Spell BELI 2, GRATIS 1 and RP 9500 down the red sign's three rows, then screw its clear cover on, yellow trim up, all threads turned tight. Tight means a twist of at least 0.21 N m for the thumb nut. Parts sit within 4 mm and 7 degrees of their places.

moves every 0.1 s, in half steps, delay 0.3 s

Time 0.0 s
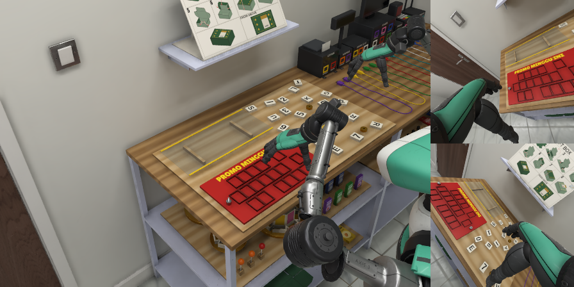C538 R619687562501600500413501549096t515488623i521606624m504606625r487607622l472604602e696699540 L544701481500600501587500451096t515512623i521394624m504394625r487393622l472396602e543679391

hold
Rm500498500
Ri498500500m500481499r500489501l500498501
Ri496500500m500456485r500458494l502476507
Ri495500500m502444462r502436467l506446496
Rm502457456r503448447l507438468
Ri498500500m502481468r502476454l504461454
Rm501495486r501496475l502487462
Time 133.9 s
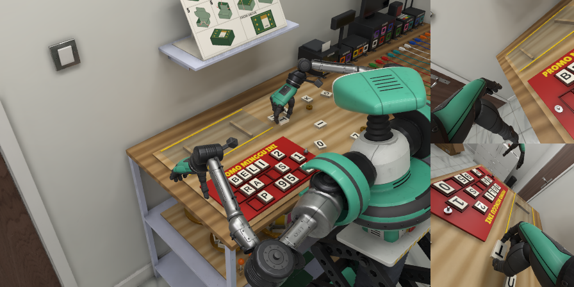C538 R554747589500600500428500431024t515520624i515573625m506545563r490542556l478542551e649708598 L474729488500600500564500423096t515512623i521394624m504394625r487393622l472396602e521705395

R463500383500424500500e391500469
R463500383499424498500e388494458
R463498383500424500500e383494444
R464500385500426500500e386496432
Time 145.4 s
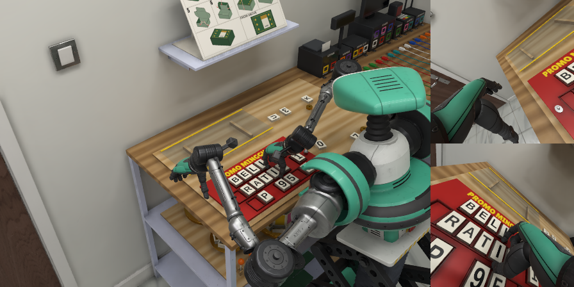C538 R541756531500600500435500576032t515514624i515578625m506545563r490543556l478542551e606692580 L474729488500600500564500423096t515512623i521394624m504394625r487393622l472396602e521705395

R500498500t500498500
R500490500i500502501r500501501
R501482502r500500501l500500501e504488500
R508472512t500501500i500500501m500500503r500500503l500499503e520478510
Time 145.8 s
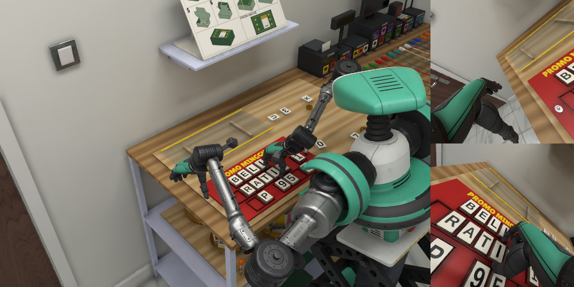C538 R541755531500600500435500576032t515514624i515579625m506544567r490541558l478540553e607692581 L474729488500600500564500423096t515512623i521394624m504394625r487393622l472396602e521705395

R517464527500498500500t500499500i500501500m500500505r500500504l500499504
R531468552500496500500t501500500m500500506
R541478574500496500500t500499500r500500503l501500503
R550488594500494500500
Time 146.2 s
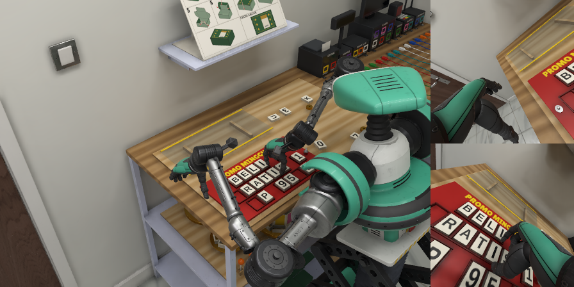C538 R543750533500600500435500576034t515513624i515580626m506544569r490541561l478539556e610689582 L474729488500600500564500423096t515512623i521394624m504394625r487393622l472396602e521704395

R557496604500494500500m500500501r500500502e625510550
R562500608500494500500l500500501e635512539
R562500608500494500500m500500501r500499501l500500501e637516524
R562498608500494500500r500499501e638524511
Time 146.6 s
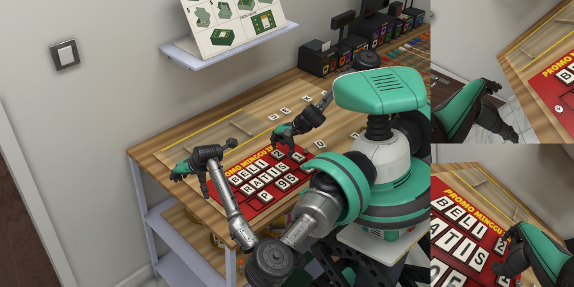C538 R553747552500600500432500573035t515513624i515581626m506544573r490541564l479539559e632690593 L474729488500600500564500423096t515512623i521394624m504394625r487393622l472396602e522704395

R562498608500494500500e631524496
R562500608500494500500r500499501
R562500608500494500500
R560498609500494500500
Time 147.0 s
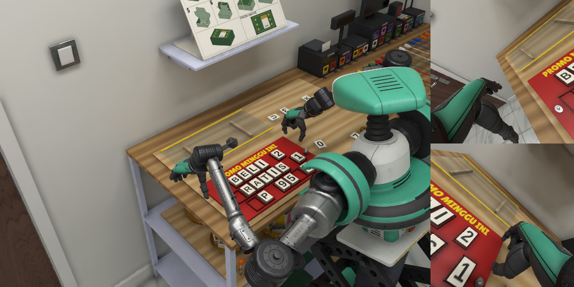C538 R566747575500600500428500570035t515512624i515581626m506544574r490541565l478539559e662694596 L474729488500600500564500423096t515512623i521394624m504394625r487393622l472396602e522704395

R560500609502494499500
R560500609502494499500
R562500608500494500500
R562498608500494500500
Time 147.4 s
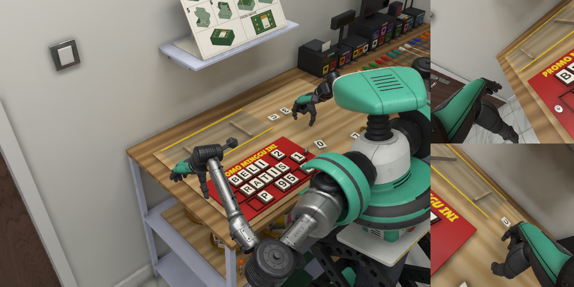C538 R577747596500600499426500567035t515512624i515581626m506544574r490540566l478539560e679699591 L474729488500600500564500423096t515512623i521394624m504394625r487393622l472396602e521704395

R562498608502494499500
R562500608502494499500
R560500609501494502500
R559498607501494502500
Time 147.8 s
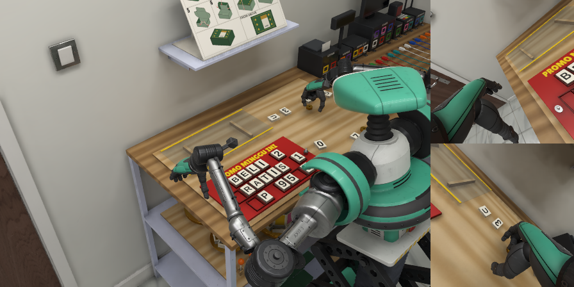C538 R592747622500600499422501563035t515512624i515581626m506544574r490540566l479539560e693704584 L474729488500600500564500423096t515512623i521394624m504394625r487393622l472396602e521704395

R560500604502494499500e495496504
R554506596502494499500e490494507
R545510583502494499500e486496509
R536520563e486500509
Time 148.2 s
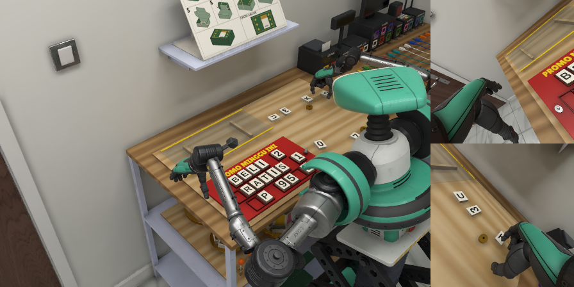C538 R605747645500600499420500559035t515512624i515581626m506544574r490540566l479539560e694704584 L474729488500600500564500423096t515512623i521394624m504394625r487393622l472396602e521704395

R526524545
R514524525
R507518510
R501510502
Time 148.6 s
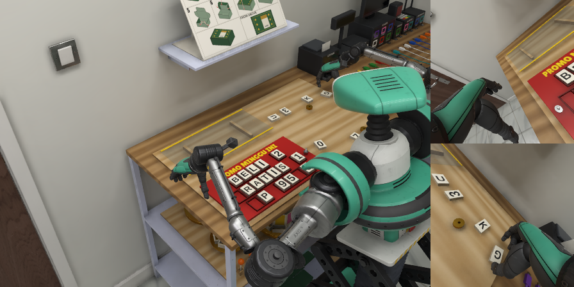C538 R613751660500600499418501557035t515512624i515581626m506544574r490540566l479539560e691704586 L474729488500600500564500423096t515512623i521394624m504394625r487393622l472396602e521704395

R500504500
hold
hold
hold
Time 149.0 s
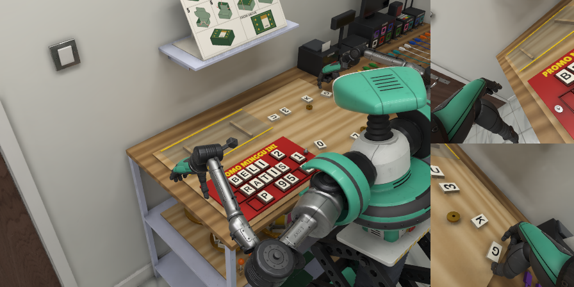C538 R613754661500600499418500557035t515512624i515581626m506544574r490540566l479539560e690704586 L474729488500600500564500423096t515512623i521394624m504394625r487393622l472396602e521704395

R500508500500496500500
R499516498
R497522499501498502500
R500524500503498501500t500503500i500497499
R500518500t500505500i500495499
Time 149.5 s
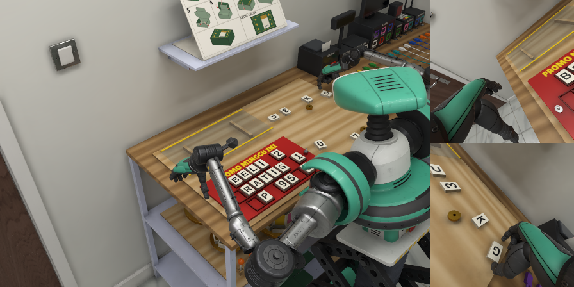C538 R613756661500600499417501556035t515512624i515581626m506544574r490540566l479539560e690705586 L474729488500600500564500423096t515512623i521394624m504394625r487393622l472396602e521704395

R500510500500500500500i500495500
R500504500t500504500i500495500
Rt500504500i500496500
Ri500496500
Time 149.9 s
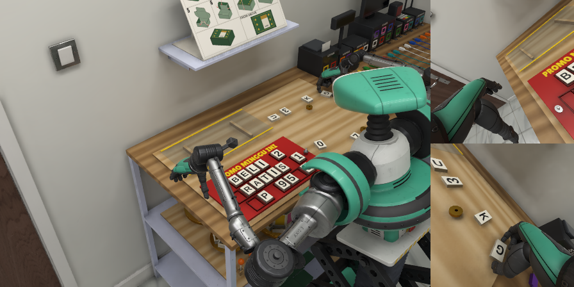C538 R613760661500600500416500555029t515516624i515577625m506544574r490540566l479539560e690706586 L474729488500600500564500423096t515512623i521394624m504394625r487393622l472396602e521704395

Rt500504500
R500500500t500503500
R500492500t500508499i501493499m500500498r500501498l500500498
R499482498t501514498i502487498m500500497r500500497l501500497
R495464494500496500500t501514497i502486497m500500497
R488450484500488500500t501515497i502485497m500500497r500500497l501501497
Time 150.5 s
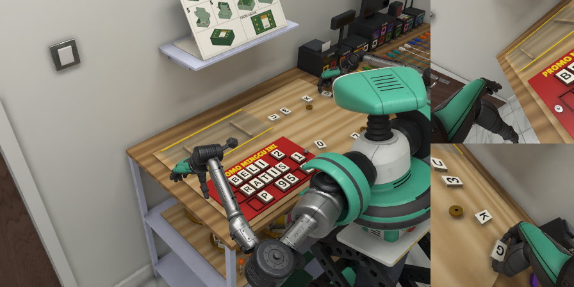C538 R613760661500600500416500555026t515517625i515574625m506544574r490540566l479539559e690706586 L474729488500600500564500423096t515512623i521394624m504394625r487393622l472396602e521704395

R471448461500472500500t501515497m500500497r500500497
R454456435500454500500m500500497l500500498
R438474414500440500500i501485497m500500497r500500497l500500498
R427490401500430500500e479490512
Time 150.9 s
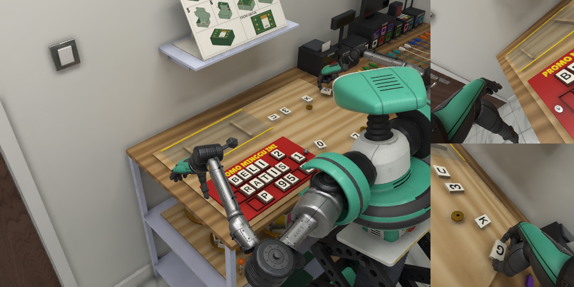C538 R611751658500600500413500550024t515519624i515573625m506544570r490540562l479540556e690704586 L474729488500600500564500423096t515512623i521394624m504394625r487393622l472396602e521704395

R425498396500426500500m500500497r500501497l500501498
R424498394500424500500
R423502392497424499500m500500497r500501498l500501498
R421500393498424501500e436496528
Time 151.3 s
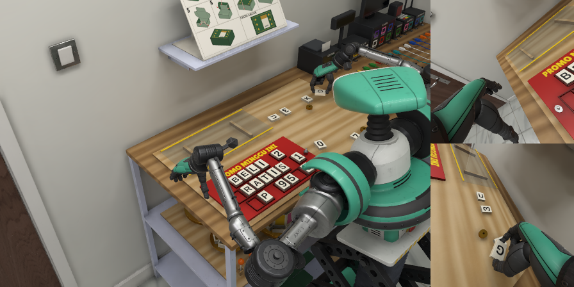C538 R598747640500600501400500506024t515519624i515573625m506544567r490540559l479540554e686703588 L474729488500600500564500423096t515512623i521394624m504394625r487393622l472396602e521704395

R422500395500424500500e426490526
R424500394500426500500m500501499r500501499l500501499
R423498392498426501500
R426502393497424499500e397500515
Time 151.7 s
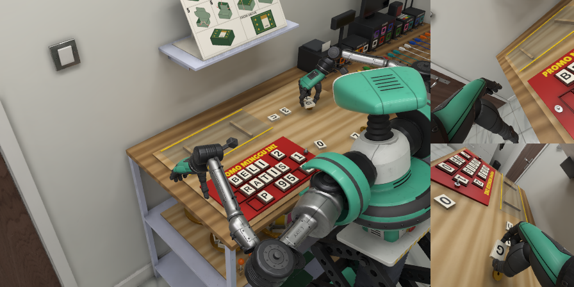C538 R584747620500600500409500458024t515519624i515573625m506544564r490541557l478541552e677702593 L474729488500600500564500423096t515512623i521394624m504394625r487393622l472396602e521705395

R424500394500426500500m500501499r499501499e384492508
R424500394500426500500
R424498394500426500500
R424500394500426500500e365500470
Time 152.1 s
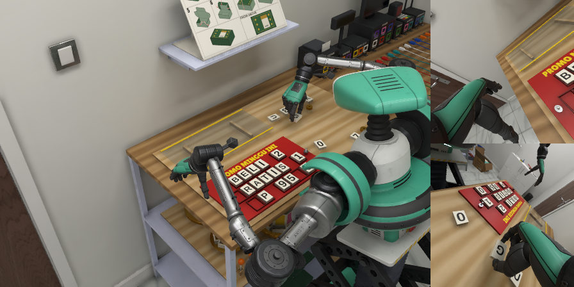C538 R565747594500600500452500412025t515519624i515573625m506545563r490542556l478542551e651701597 L474729488500600500564500423096t515512623i521394624m504394625r487393622l472396602e521705395

R424500394500426500500e362496454
R427500395500428500500e366496439
R433500403501434502500e377500430
R441498415501442502500e396498423
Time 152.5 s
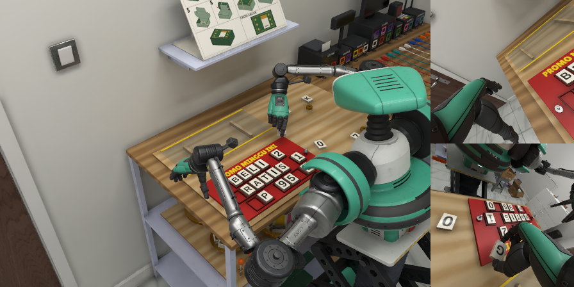C538 R549747572500600500506500400025t515519624i515573625m506545562r490543556l478542551e622701591 L474729488500600500564500423096t515512623i521394624m504394625r487393622l472396602e521704395

R453498432501452502500e415498427
R465500448501464502500e438496438
R478500466500476500500
R486498480500486500500
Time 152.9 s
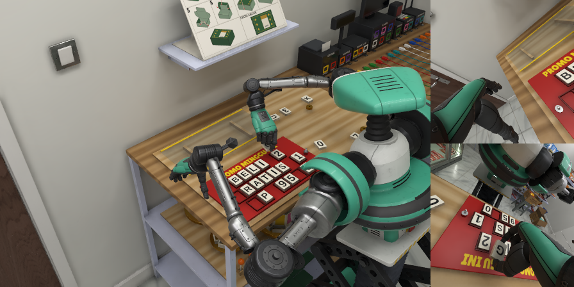C538 R535747552500600500550500414025t515519624i515573625m506545562r490543556l478542551e599701576 L474729488500600500564500423096t515512623i521394624m504394625r487393622l472396602e521704395

R494500492
hold
hold
hold
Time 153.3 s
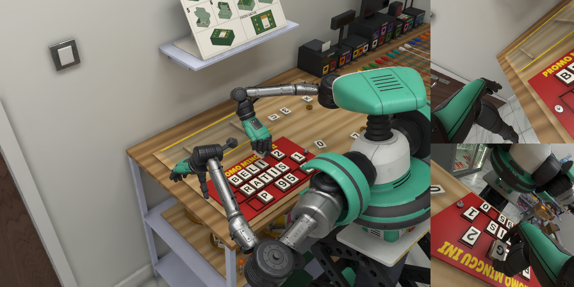C538 R531747545500600500564500423025t515519624i515573625m506545562r490543556l478542551e593700569 L474729488500600500564500423096t515512623i521394624m504394625r487393622l472396602e521704395

hold
B499502500
R502500499500498500500 B497508500
B493516500
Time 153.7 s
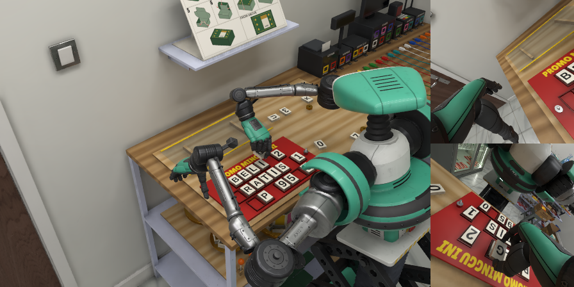C538 R531747546500600500564500423025t515519624i515573625m506545562r490543556l478542551e593700569 L474729488500600500564500423096t515512623i521394624m504394625r487393622l472396602e521704395

R497498495 B489524500
B486531500
B485537500
B483541500
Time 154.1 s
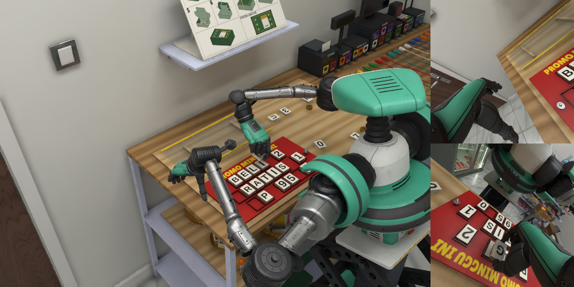C538 R528747540500600499564499423025t515519624i515573625m506545562r490543556l478542551e590701563 L471729483500600500564500423096t515512623i521394624m504394625r487393622l472396602e518704389

B482542499
B482542499
B483540500
B484536500
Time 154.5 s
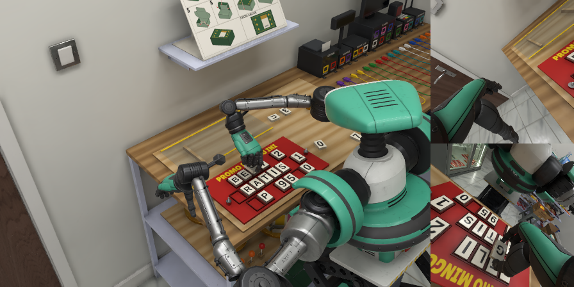C538 R519747523500600500564500423025t515519624i515573625m506545562r490543556l478542551e582700546 L462729466500600500564500423096t515512623i521394624m504394625r487393622l472396602e510704373

B487531500
B490524500
B493517500
B496508500
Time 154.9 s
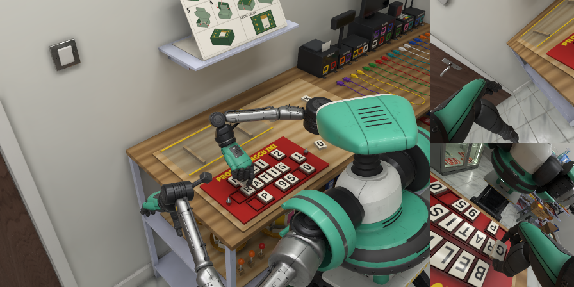C538 R511747508500600500564500423025t515519624i515573625m506545562r490543556l478542551e574700531 L454729450500600500564500423096t515512623i521394624m504394625r487393622l472396602e502704358

hold
hold
hold
hold
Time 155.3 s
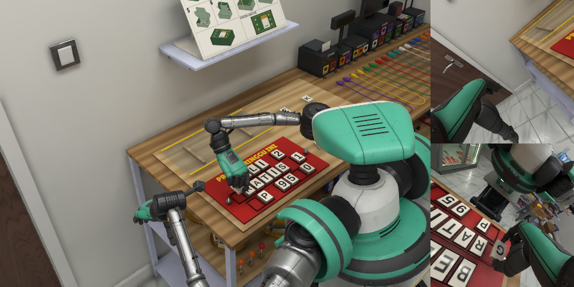C538 R509747503500600500564500423025t515519624i515573625m506545562r490543556l478542551e572700527 L452729446500600500564500423096t515512623i521394624m504394625r487393622l472396602e500704353

hold
hold
hold
R501506502
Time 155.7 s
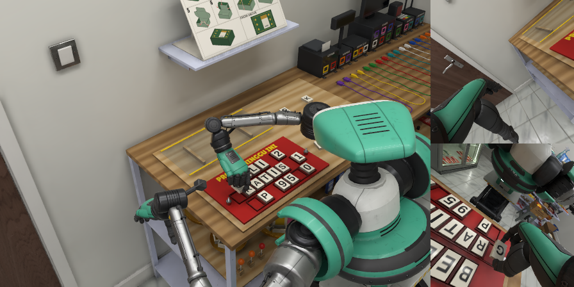C538 R509747504500600500564500423025t515519624i515573625m506545562r490543556l478542551e572700527 L452729446500600500564500423096t515512623i521394624m504394625r487393622l472396602e500704354

R500514500
R498516501
R500512500
R500506500
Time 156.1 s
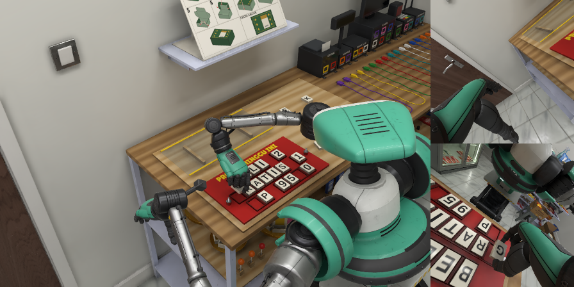C538 R509748504500600500564500423025t515519624i515573625m506545562r490543556l478542551e572701527 L452729446500600500564500423096t515512623i521394624m504394625r487393622l472396602e500704354

R500502500
hold
hold
hold
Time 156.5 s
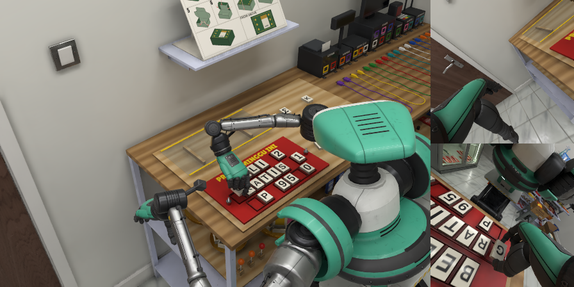C538 R509750504500600500564500423025t515519624i515573625m506545562r490543556l478542551e572702527 L452729446500600500564500423096t515512623i521394624m504394625r487393622l472396602e500704354

R500504500
R501510497
R501518497500498500500
R499522498
R499522498
R500516500t501511499i502488498
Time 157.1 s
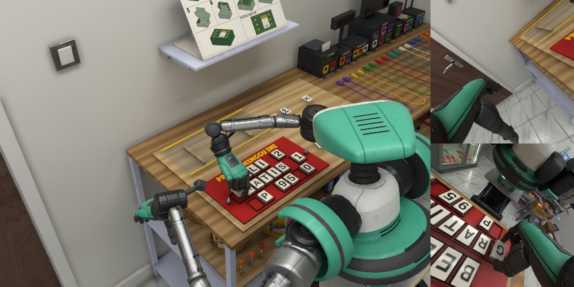C538 R509752503500600500564500423025t515519624i515573625m506545562r490543556l478542551e572703527 L452729446500600500564500423096t515512623i521394624m504394625r487393622l472396602e500704354

R500510500t500504500i500496500
R500506500t500499500i500501500
Rt500499500i500501500
Rt500501500i500499500
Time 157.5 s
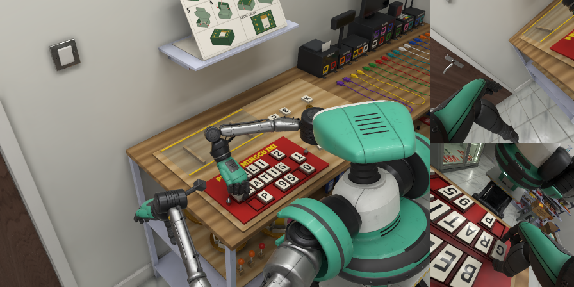C538 R509756503500600500565500424025t515519624i515573625m506545562r490543556l478542551e571705526 L452729446500600500564500423096t515512623i521394624m504394625r487393622l472396602e500704354

R500500500t500501500i500501500
R502496499t500498500i500504500
Rt500495500i500507500m500499504r500500503l500498503
Ri500506500m500499506r500499504l500499503
Rt500498500i500503500r500498507l501498506
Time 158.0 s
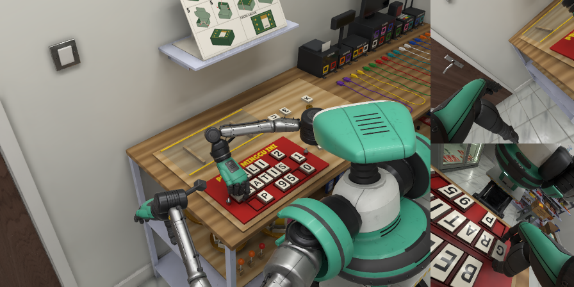C538 R509756503500600499565499424028t515517625i515574625m506545562r490543556l478542551e571705527 L452729446500600500564500423096t515512623i521394624m504394625r487393622l472396602e500704354

Rm500500506l501500504
Rt500501500m500500505r500500504
Rm500499505r500500502l500500502
R500498500r500500502
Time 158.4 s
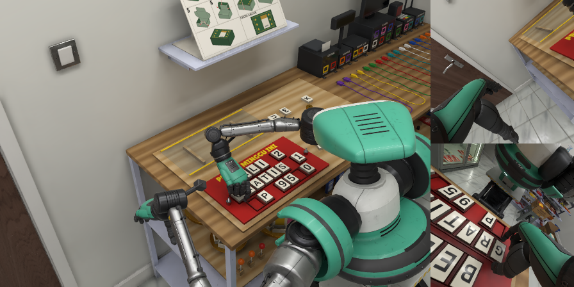C538 R509756503500600500565500424034t515513625i515579625m506544568r490541561l478540555e572705527 L452729446500600500564500423096t515512623i521394624m504394625r487393622l472396602e500704354

R500492500
R503482501m500500501r500500502l500500501
R511470508
R522464518500502500500t500499500i500501500e525476526
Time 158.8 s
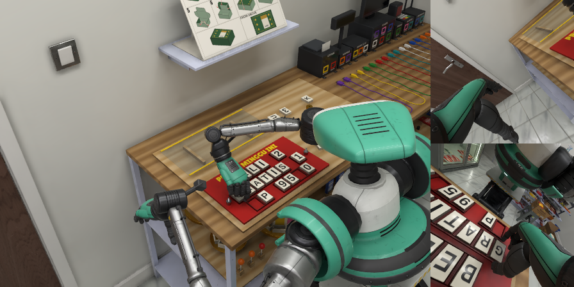C538 R509755503500600500565500424033t515514625i515580625m506543574r490541564l478540558e571705527 L452729446500600500564500423096t515512623i521394624m504394625r487393622l472396602e500704354

R543466535500506500500l501499501e545476550
R562476553500508500500e568484565
R580488567500510500500e585496573
R588494576500512500500e595498571
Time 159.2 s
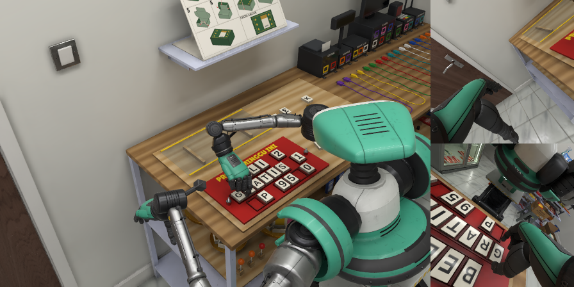C538 R512749506500600500564500423033t515513625i515580625m506543574r490541566l478540559e577701532 L452729446500600500564500423096t515512623i521394624m504394625r487393622l472396602e500705354

R594500578499514498500e602500563
R594500578499512498500
R592498579499512498500
R594500578499512498500e598504531
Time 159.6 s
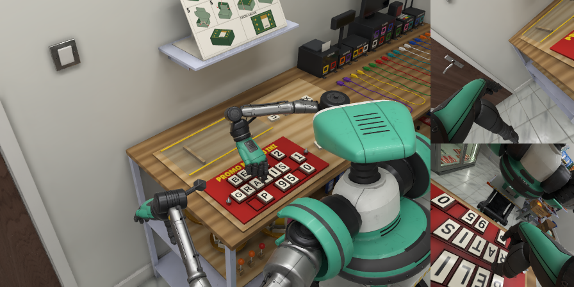C538 R529747521499600500558501418034t515513625i515581625m506543574r490541566l479539560e597700547 L452729446500600500564500423096t515512623i521394624m504394625r487393622l472396602e500705354

R594500578499512498500e599500522
R594500578500512500500e595500515
R591500577502512499500e587502508
R591500577501512497500e582504501
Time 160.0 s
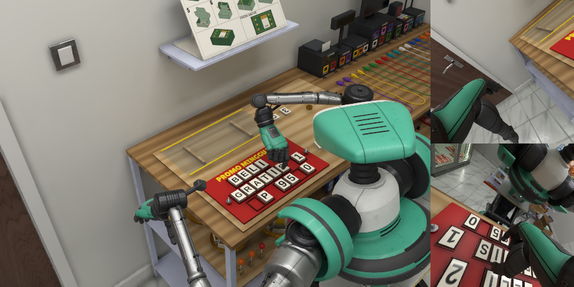C538 R549747537499600500550500413034t515513625i515581625m506543574r490541566l479539560e618701554 L452729446500600500564500423096t515512623i521394624m504394625r487393622l472396602e500704354

R591500577499512498500e576504498
R591502577499512498500e570504494
R583506569502510499500e558506493
R569512558502508499500e547504491
